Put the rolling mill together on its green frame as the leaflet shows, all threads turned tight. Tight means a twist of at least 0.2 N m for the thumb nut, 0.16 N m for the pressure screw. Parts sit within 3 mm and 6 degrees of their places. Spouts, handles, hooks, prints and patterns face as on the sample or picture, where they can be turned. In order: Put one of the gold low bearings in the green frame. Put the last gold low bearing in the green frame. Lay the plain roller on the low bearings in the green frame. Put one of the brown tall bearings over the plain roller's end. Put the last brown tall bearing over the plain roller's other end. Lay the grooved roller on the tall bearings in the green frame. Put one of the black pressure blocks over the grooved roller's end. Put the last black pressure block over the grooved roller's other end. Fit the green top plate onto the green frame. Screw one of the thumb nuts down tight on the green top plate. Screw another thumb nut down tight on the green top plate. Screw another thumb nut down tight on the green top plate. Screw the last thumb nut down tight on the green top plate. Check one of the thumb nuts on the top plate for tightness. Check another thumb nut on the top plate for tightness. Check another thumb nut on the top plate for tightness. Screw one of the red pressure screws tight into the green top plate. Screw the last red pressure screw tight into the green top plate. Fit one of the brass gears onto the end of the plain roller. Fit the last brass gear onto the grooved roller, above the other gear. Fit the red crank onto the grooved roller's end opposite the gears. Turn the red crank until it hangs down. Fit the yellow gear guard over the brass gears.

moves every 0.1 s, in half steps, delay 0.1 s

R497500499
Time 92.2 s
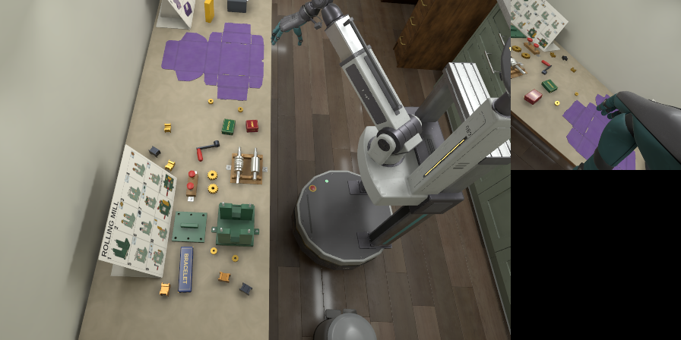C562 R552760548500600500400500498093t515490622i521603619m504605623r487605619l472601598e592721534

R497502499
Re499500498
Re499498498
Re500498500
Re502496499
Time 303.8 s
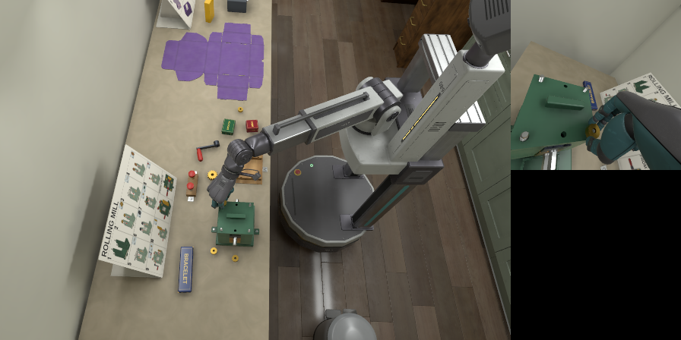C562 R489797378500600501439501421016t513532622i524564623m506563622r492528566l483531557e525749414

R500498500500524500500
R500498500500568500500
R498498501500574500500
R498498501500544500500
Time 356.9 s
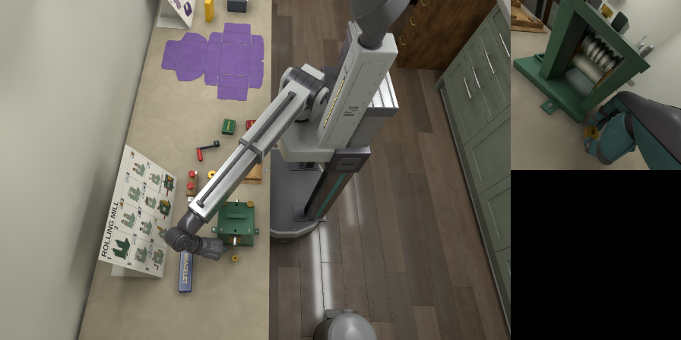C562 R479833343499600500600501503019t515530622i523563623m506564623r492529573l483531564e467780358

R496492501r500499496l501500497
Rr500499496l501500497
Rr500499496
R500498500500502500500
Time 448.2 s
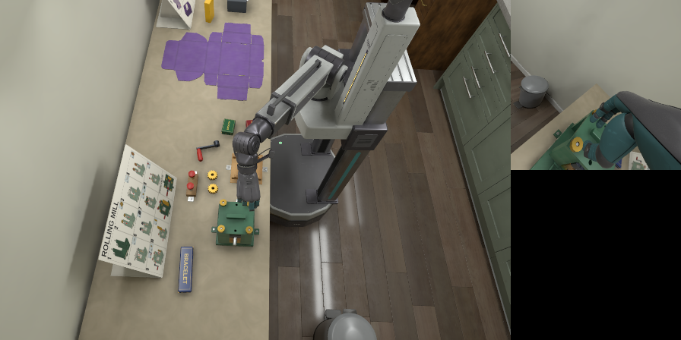C562 R514783375499600500513500401031t515524622i524571623m506570623r491532578l482532570e521738422

R495520510499468498500
R495522510499464498500
R495522510500466500500
R496520508500472500500
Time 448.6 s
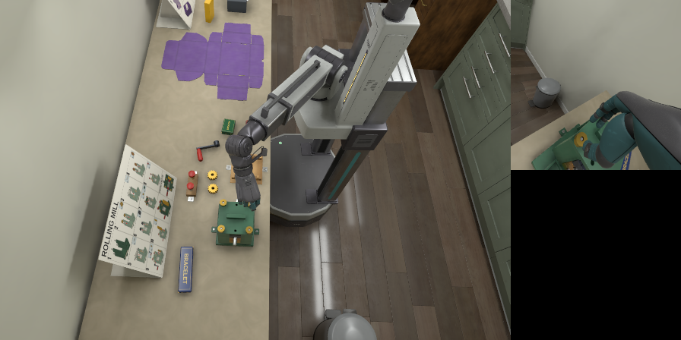C562 R513787376500600500534500406031t515524622i524571623m506570623r491532578l482532570e515741421

R497512505500480500500
R497504503
hold
R499500503
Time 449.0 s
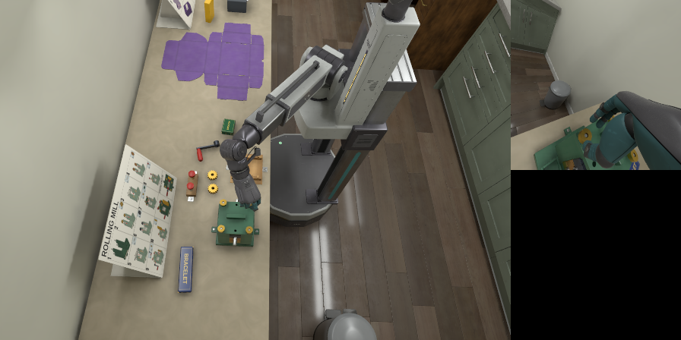C562 R513790377499600500548500412031t515524622i524571623m506570623r491532578l482532570e512743419

hold
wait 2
R496504501
R496510501
R499516503
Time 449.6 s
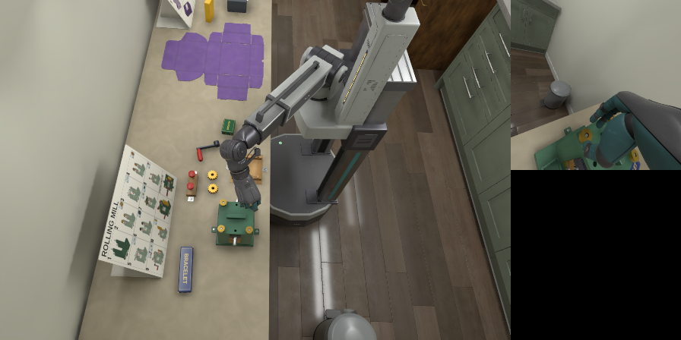C562 R513791377500600500548500412031t515524622i524571623m506570623r491532578l482532570e512744419

R499520503502498499500
R499520503
R496516501
R497510503
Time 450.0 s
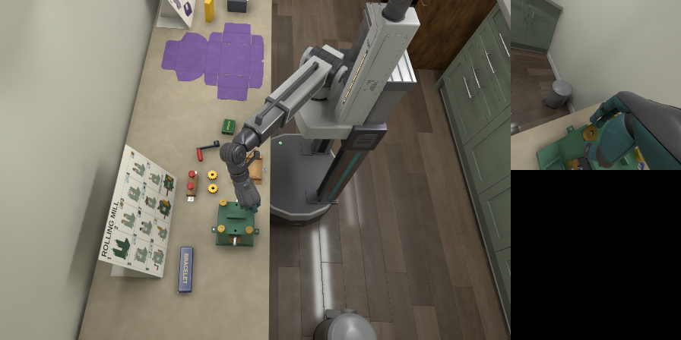C562 R513795377500600501549501413031t515524622i524571623m506570623r491532578l482532570e512747419

R497506503
hold
R498500501
Rt500502500i500497500m500498500
Rt500505500i500493500m500495500
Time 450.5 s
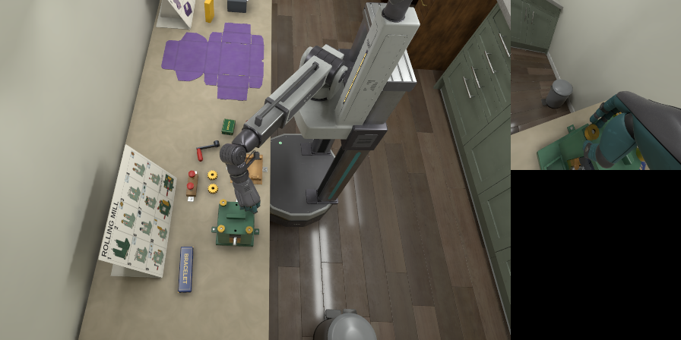C562 R513796377500600501549501413031t515524622i524571623m506570623r491532578l482532570e512748419

Rt500505500m500495500
Rt500505500i500494500m500495500
Rt500505500m500496500
Rt500503499i500497500m500498499
Rt501508497i499495499m500496498r500499497l501499498
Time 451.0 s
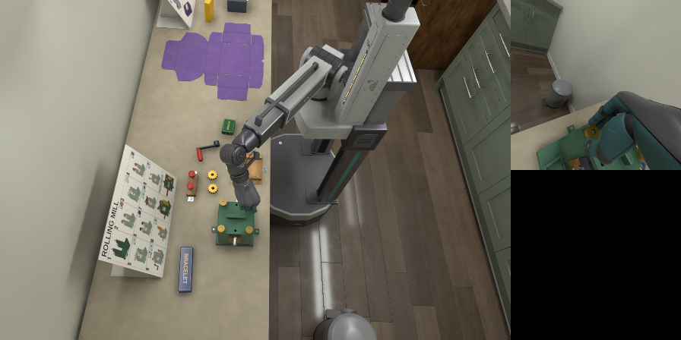C562 R513796377500600501549501413020t515530622i524564623m506565623r491532578l482532570e512748419

Rt501513495i499493498m500493497r500499496l501499496
Rr500499496l502499496
Rt501513496i499492498m500492497r500499496l502500496
Rr500499496l502500496
Rr500499496l501499496
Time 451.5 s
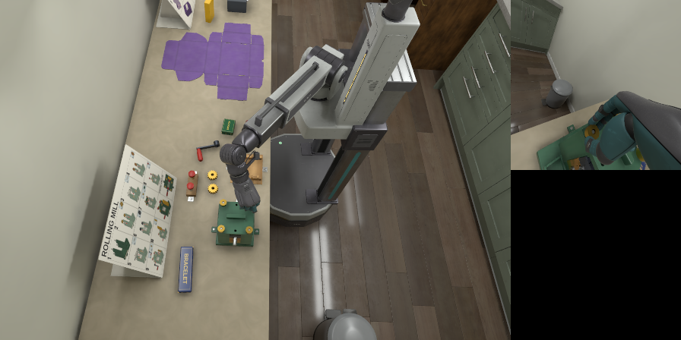C562 R513797377500600501549501413017t515531622i524563623m506565623r491530574l483531564e512748419

Rr500499496l500499496
Rr500499496l500499496
Rr500499496
Rr500499496l500501498
Rr500500496
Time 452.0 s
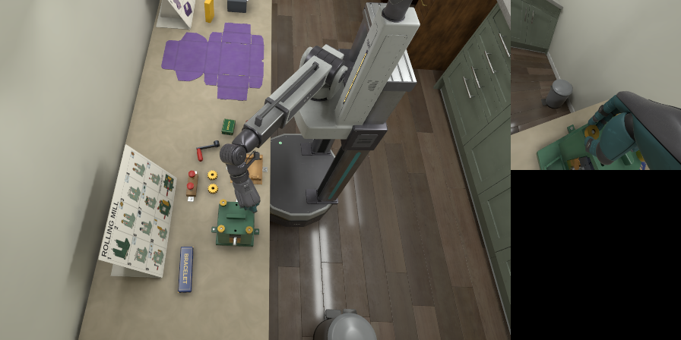C562 R513797377500600501549501413017t515531622i524562623m506564623r492529568l483530558e512748419

Rt502516494i498491498m500491497r500500496
Rt503525489i497486496m499486494
R499498503500508500500t504529486i497484495m499484493r500500497
R499498503500542500500t504529486i497483495
R499498503500580500500
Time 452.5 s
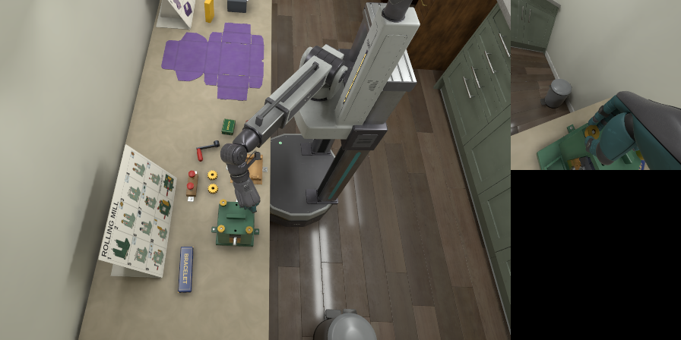C562 R513797377500600501544501410016t515532621i524562623m505563622r492529565l483531557e512748419

R501498502500600500500l501500500
R500498500498598501500t508529486m500484493
R496498501498562501500
R494498502498524501500t515529486i497487496m500483492
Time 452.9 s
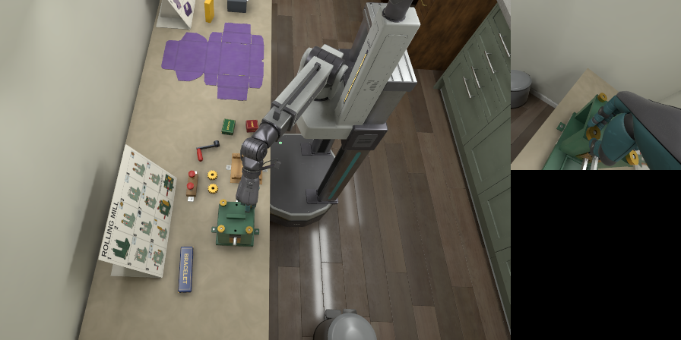C562 R514797377500600501479501402014t506533621i524559622m505564623r492529564l483531556e528749425

hold
R495498504t518529486m500482492
Rt514523491i498491497m499486494
Rt505508498i499497499m499495498r500500499
R495496504t499500500i499500500m499500500r500500501
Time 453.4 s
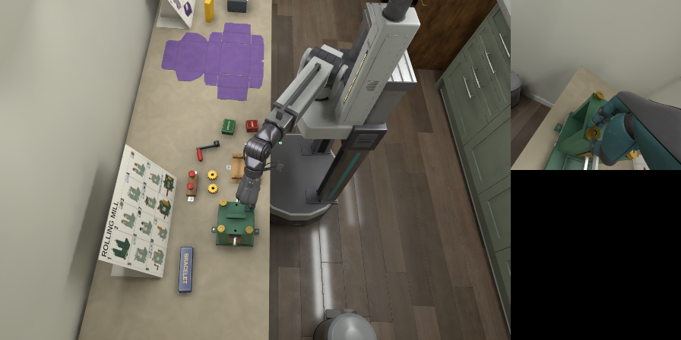C562 R514797377500600500475500403014t507532621i525559622m506565623r492529564l483531556e531749426

Rt499499500i499500500m500501500r499500500
Ri499499500r500500499
R499492503t500499500i499498500m500501500r500500499
R497484503t500497500i499500500m500503500
